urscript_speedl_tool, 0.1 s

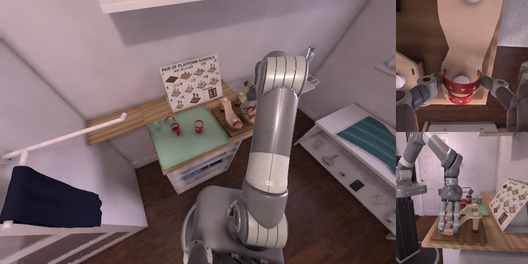R 342 668 651, 4 100 2, 90 -4 43, 59, tips 0 -43 176, 30 103 173, 0 40 178, -30 98 176. Camera 756, 0 82 57, 100 0 0

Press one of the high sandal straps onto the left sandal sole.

speedl(in_tool([0.000, -0.001, 0.019, 0.00, 0.00, 0.00]), a=5)
rq_move(181)
set_thumb([0.000, 0.000, 0.000])
set_index([0.000, 0.000, 0.000])
set_middle([0.000, 0.000, 0.000])
set_ring([0.000, 0.000, 0.000])
